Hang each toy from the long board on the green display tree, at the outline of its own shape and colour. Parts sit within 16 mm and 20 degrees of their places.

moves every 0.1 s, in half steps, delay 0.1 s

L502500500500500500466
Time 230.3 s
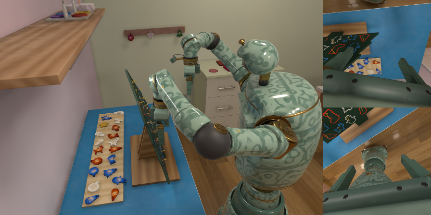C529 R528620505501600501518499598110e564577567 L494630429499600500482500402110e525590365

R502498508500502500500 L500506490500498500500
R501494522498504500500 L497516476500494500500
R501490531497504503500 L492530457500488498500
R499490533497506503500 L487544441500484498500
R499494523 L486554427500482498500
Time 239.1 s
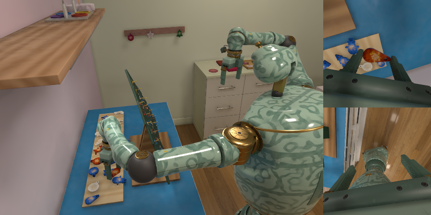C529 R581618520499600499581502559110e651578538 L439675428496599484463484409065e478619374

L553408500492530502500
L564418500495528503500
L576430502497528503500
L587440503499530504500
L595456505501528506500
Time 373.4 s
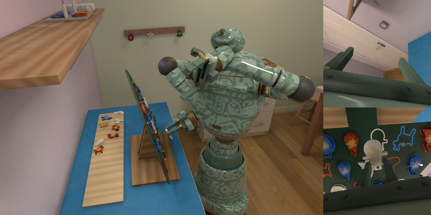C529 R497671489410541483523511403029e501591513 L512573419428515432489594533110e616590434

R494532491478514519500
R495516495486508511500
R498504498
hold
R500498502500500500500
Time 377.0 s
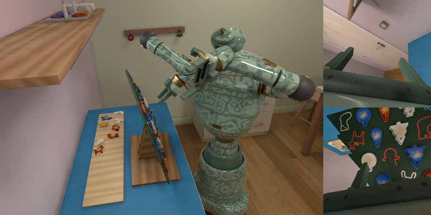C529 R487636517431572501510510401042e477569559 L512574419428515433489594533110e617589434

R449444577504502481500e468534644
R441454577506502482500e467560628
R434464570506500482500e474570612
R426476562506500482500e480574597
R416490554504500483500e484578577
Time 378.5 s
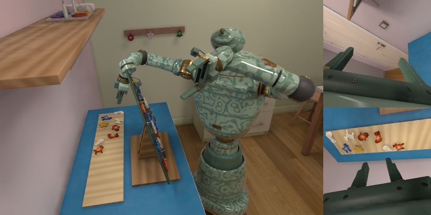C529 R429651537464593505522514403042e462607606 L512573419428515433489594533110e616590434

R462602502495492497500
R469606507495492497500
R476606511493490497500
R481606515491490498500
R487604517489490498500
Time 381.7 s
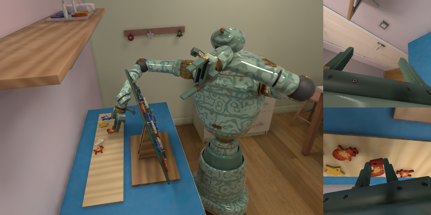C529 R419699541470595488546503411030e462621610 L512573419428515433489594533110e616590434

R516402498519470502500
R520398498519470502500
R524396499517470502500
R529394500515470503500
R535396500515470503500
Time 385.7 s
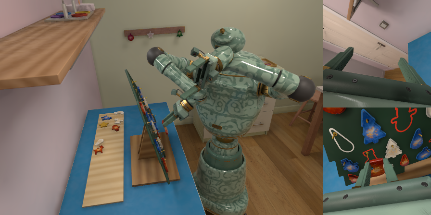C529 R494655482423564493496506600030e488583527 L512574419428515432489594533110e616590434

R494512483512486508500
hold
R500498500
hold
R498498500
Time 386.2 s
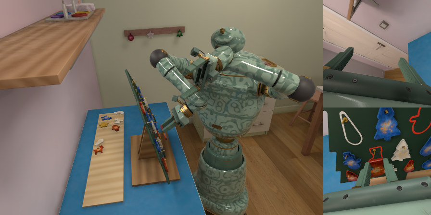C529 R492658478421560491485496599030e491584523 L512573419428515433489594533110e616590434

R486502501e485506507
R471506500e476512511
R469508499
R475506499
R479504498
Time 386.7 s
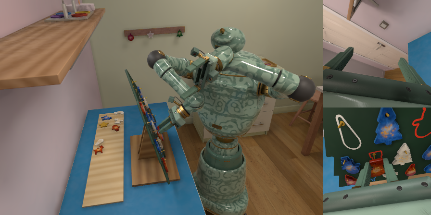C529 R487659478421560491486496599030e487586525 L512574419428515433489594533110e616590434

R479504498
R484506500
R490504500
R496500499
hold
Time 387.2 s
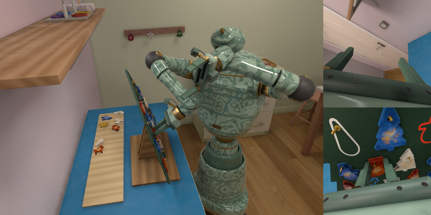C529 R483661477421560491486497599030e485587526 L512574419428515433489594533110e616590434

hold
hold
R500500502500500500510
R500500502500500500507
hold
hold
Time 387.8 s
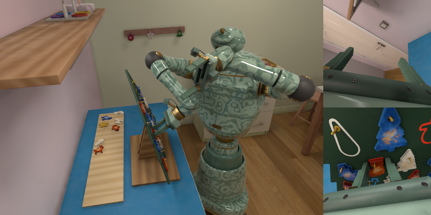C529 R482661477421560491486496599037e485587527 L512574419428515433489594533110e616590434

R511496502
R528490504
R544480515495504497500
R556468533488514490500
R550458550480522486508
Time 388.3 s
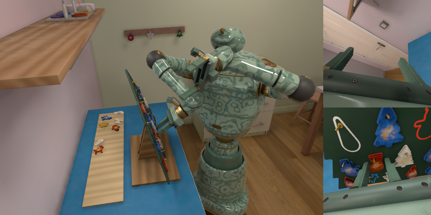C529 R488659478421561491487498599037e487586526 L512574419428515433489594533110e616590434

R526456564480526482500
R506454574480528482500
R496450585480530482500
R492446592480532482500e450486589
R488444595480532484500e450490599
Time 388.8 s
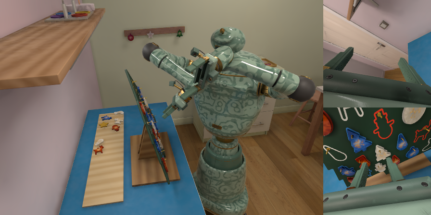C529 R494647496430571496511517598045e480579539 L512574419428515433489594533110e616590434

R482444594482532484500
R475446590482532484500
R468452585482532484500
R462456580482532485500
R456462571482532485500
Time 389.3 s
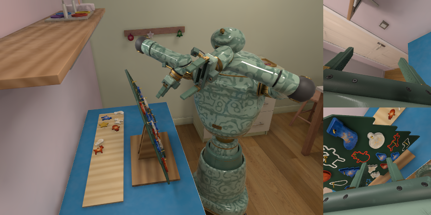C529 R488632519441581500541530586045e469578569 L512573419428515433489594533110e616590434

R450470562482532484500
R444478551484532483500
R438484544484532485500
R434492535484532485500
R430500526484534485500
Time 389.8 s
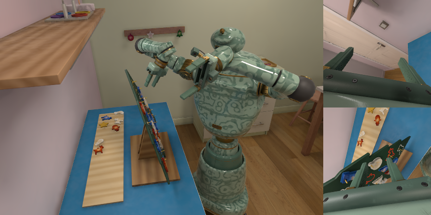C529 R475625535454589501568534565045e466587597 L512573419428515433489594533110e616590434

R426508516485534487500
R424518509485534487500
R420528501487534487500
R417538494487534487500
R415548488485534489500
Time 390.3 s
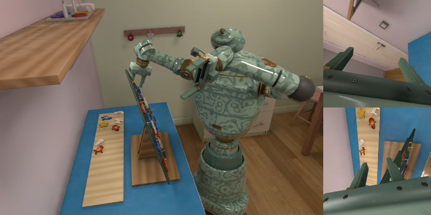C529 R455628538467595500588530536045e464598606 L512573419428515433489594533110e616590434

R416558482485534489500
R416568480486534491500
R418574479486532493500
R422578480484532493500
R427580483485530495500
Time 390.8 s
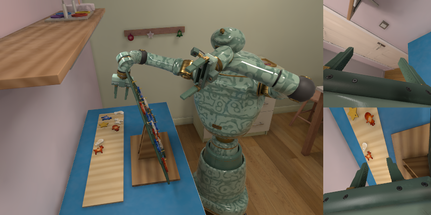C529 R433644532478597496597522503045e461606604 L512574419428515433489594533110e616590434

R427586485485530495500
R430588489485528495500
R435590492485528497500
R437592493485528499500
R439594495483528498500
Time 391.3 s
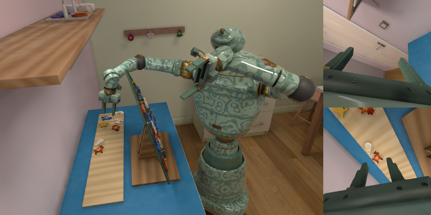C529 R415667528482598489596515474045e459613599 L512574419428515433489594533110e616590434

R442596498481530498500
R447594501481530498500
R453588502481528498500
R464574502481526498500
R474558502484524500500e497524484
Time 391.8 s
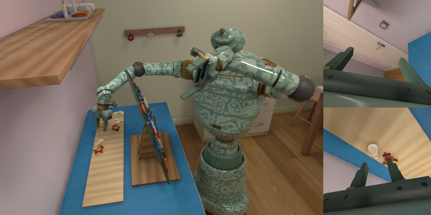C529 R400692526482596478585504448045e457623592 L512574419428515433489594533110e616590434

R484538502488516501500
R492516502494508501500
R498504502
R500498502500500500500
hold
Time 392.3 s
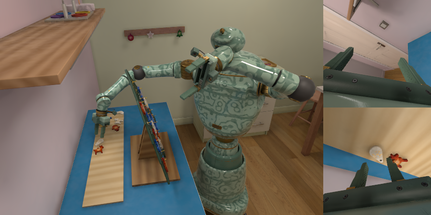C529 R396701526480594472578499438045e457626590 L512574419428515433489594533110e616590434

hold
R500524500
R502548498
R502548498
R502534500
R502518502
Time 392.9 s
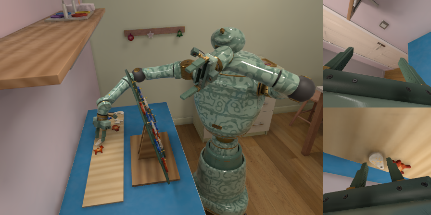C529 R396709526480594472578498438045e457630587 L512574419428515433489594533110e616590434

R500506502500498500460
R500502502500498500460
R500502502500500500466
hold
hold
hold
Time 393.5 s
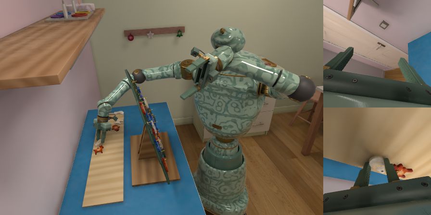C529 R396711526480594472579498438034e457631587 L512573419428515432489594533110e616590434

hold
R500488502
R502468502
R505434497500506502500
R513408493503512503500
R520400489503516503500
R526402486502516502500
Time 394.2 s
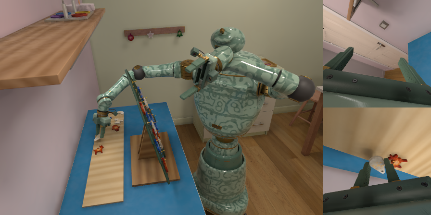C529 R397702526478594473577499436034e457625591 L512573419428515433489594533110e616590434

R532402487502514502500
R536400486501514504500
R540396487501512504500
R543396489501512504500e505464513
R545398492499512504500
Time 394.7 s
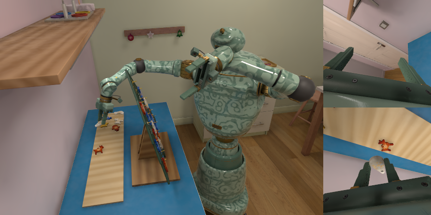C529 R406672522471593478567504426034e458616597 L512573419428515432489594533110e616590434

R546402496498510502500
R549402499497510503500
R554402502495510505500
R559404507495510507500
R562408513493510506500
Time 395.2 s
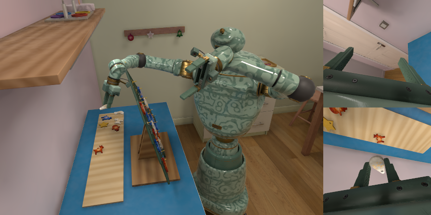C529 R419645522464591479559505419034e460609601 L512574419428515433489594533110e616590434

R565412516493510506500
R569416517492510508500
R575420516490512508500
R581424515490512510500
R586432510488510511500e509468504
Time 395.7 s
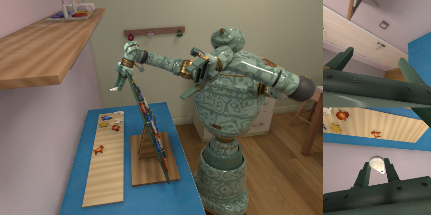C529 R437622526455586476550502413034e462604606 L512574419428515433489594533110e616590434

R591438504487510513500e509460496
R595450495487512515500e508452480
R598462480486514520500
R599478464486514521500
R595492450485514524500
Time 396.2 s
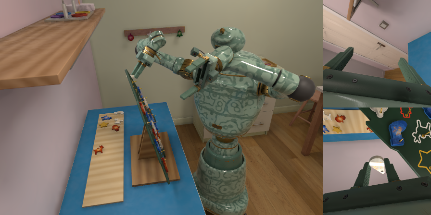C529 R461607526439575472539498408034e464593602 L512574419428515432489594533110e616590434

R587512438487514525500e524414396
R574528428487512525500e543410382
R562540421490512527500e559414370
R552546419490512527500e574428361
R543554417489512525500e585446358
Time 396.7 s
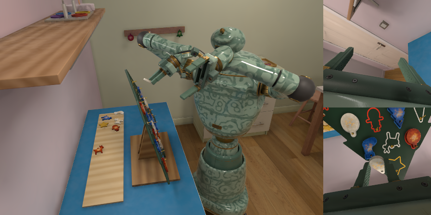C529 R481612510420553474527495404034e474570573 L512573419428515432489594533110e616590434

R534558415489510525500e595468356
R528562416491510525500e602490361
R523564417491510525500e608512367
R516566416490512527500e609534373
R513564419488512529500e605556382
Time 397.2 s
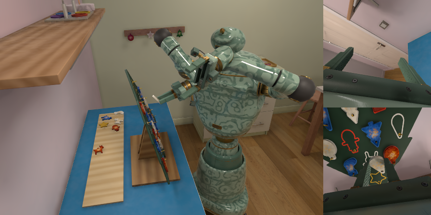C529 R489627488407530481518491402034e500564536 L512574419428515432489594533110e616590434

R506562425488512531500
R500556434488512529500
R495544450490510527500
R495530466491508523500e535568455
R498518482495504513500e513542477
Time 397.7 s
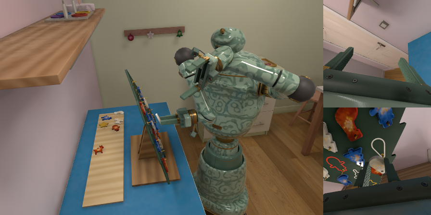C529 R490642469400501491509484402034e522582510 L512574419428515432489594533110e616590434

Re500516492
hold
hold
hold
hold
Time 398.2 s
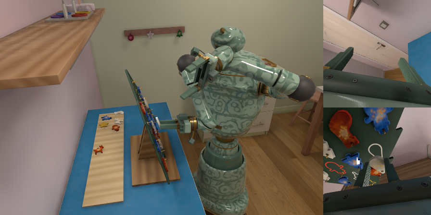C529 R489644467400495492508482402034e523587507 L512573419428515433489594533110e616590434

hold
R500500502
hold
R500500500
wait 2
R486502501
R473506500
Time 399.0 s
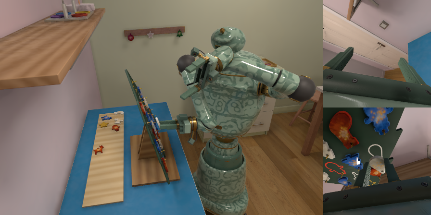C529 R489644467400495492508482402034e523588507 L512574419428515433489594533110e617590434

R471506498
R475506497
R479506498
R479506498e476510501
R484504500e476510501
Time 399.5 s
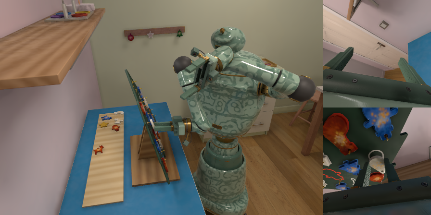C529 R482646466400495493508482402034e519589507 L512574419428515433489594533110e617590434

R488502501e484506502
R496500501e492506500
hold
hold
hold
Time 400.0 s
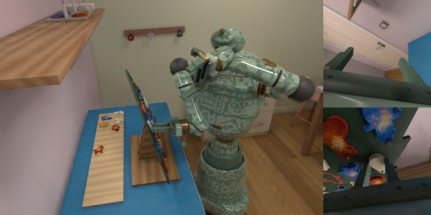C529 R480647466400495492508482402034e515591508 L512574419428515433489594533110e616590434

hold
hold
R500498500500500500510
R500498502500500500507
hold
hold
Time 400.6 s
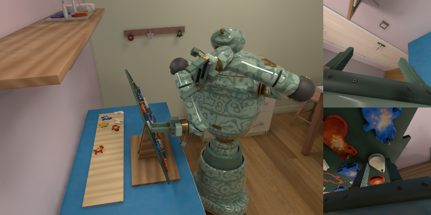C529 R480647466400495492508482402041e515591508 L512574419428515433489594533110e616590434

R509496502
R525492503
R545482517497504495500
R557470536489510486500
R550464561485514479538e510440528
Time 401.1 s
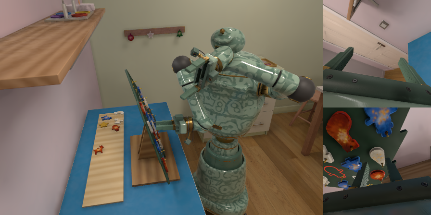C529 R486644468400498494506480402041e518589508 L512574419428515432489594533110e616590434

R528460580482516473500e493426544
R510458592480518474500e469428556
R501458598480518476500e457430567
R496458601482518475500e449436577
R494458604482518475500
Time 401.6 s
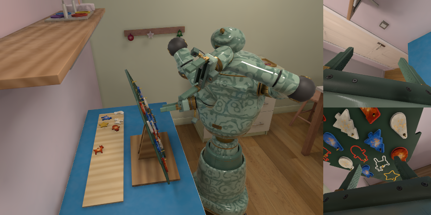C529 R492634491402521507486465407079e513571521 L512574419428515433489594533110e616590434

R488460605482520475500
R482462604482520475500
R475468600480520476500
R466474598480520476500
R456482590482520473500
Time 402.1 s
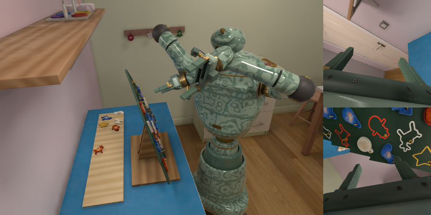C529 R487624518412544516462455419079e495559548 L512574419428515433489594533110e616590434

R448492581481520471500
R440502571483520471500e431546630
R431512560485520470500e437562624
R423522552485520470500e447572614
R413532544487518470500e453586601
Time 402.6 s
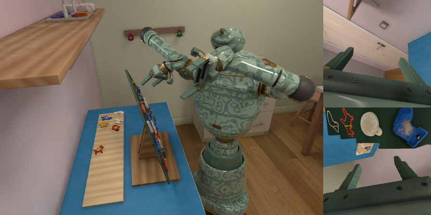C529 R472625536431569521437457435079e476568583 L512574419428515433489594533110e616590434

R410540536490516472500e457596581
R408546531492514473500e465598563
R407550525492514473500e473592545
R406554521495512477500e480578531
R408556520497510478500
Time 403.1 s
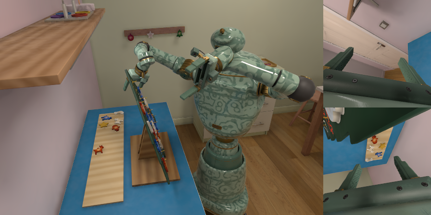C529 R447636544456587521419472448079e465593603 L512574419428515433489594533110e616590434

R410558520497510478500
R413560521496510480500
R415564525496508482500
R418566528497506484500
R420568534497506484500
